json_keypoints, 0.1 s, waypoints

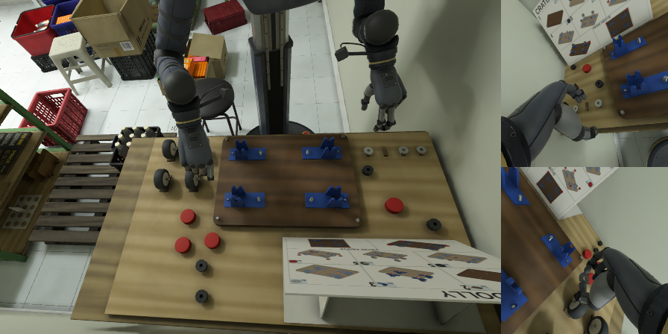R 430 -338 971, 0 -11 -99, 100 2 0, 10, tips 18 29 107, 18 64 108, 6 44 64, -10 42 58, -22 41 52. L 408 139 973, -2 1 -100, -100 -2 2, 63, tips 15 -8 124, 21 -85 125, 4 -86 125, -9 -33 67, -20 -34 61. Camera 801 -253 1548, -51 4 -86, 25 96 -11
{"right": {"points": [430.5, -325.4, 1090.1, 415.2, -338.4, 970.9, 445.3, -337.8, 970.8], "thumb": [17.5, 28.9, 106.8], "index": [18.1, 63.6, 108.0], "middle": [6.1, 44.5, 64.0], "ring": [-10.4, 41.5, 57.5], "little": [-21.8, 41.4, 51.8]}, "left": {"points": [410.6, 138.1, 1092.6, 366.5, 138.5, 973.6, 449.3, 140.1, 971.8], "thumb": [15.3, -7.9, 124.4], "index": [21.0, -85.5, 125.4], "middle": [4.1, -85.9, 125.3], "ring": [-8.8, -33.1, 67.2], "little": [-19.6, -34.1, 61.1]}}

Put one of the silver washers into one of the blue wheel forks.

{"right": {"points": [490.0, -251.2, 1067.2, 482.2, -264.9, 947.8, 501.7, -260.7, 947.7], "thumb": [17.6, 30.8, 105.1], "index": [18.4, 60.5, 106.2], "middle": [6.1, 44.5, 63.9], "ring": [-10.6, 41.7, 57.5], "little": [-21.0, 40.3, 53.0]}, "left": {"points": [410.7, 138.3, 1092.5, 366.5, 138.8, 973.5, 449.4, 140.1, 971.6], "thumb": [15.3, -7.3, 124.8], "index": [21.0, -86.0, 125.2], "middle": [4.1, -85.8, 125.3], "ring": [-9.0, -33.0, 67.4], "little": [-18.8, -34.3, 60.9]}}
